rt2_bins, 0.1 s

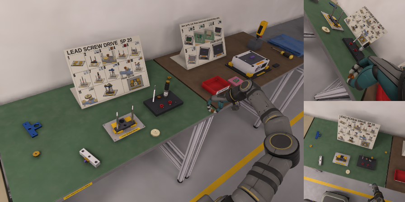R 431 -408 95, 0 0 -100, 97 26 0, 11, tips 13 27 104, 20 51 105, 5 51 105. Base. Camera 46 322 788, 57 -49 -66, -59 -80 9

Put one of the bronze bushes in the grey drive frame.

0 128 128 122 128 128 128 255 128 128 128 128 128 128 128 128 128 128 128 128
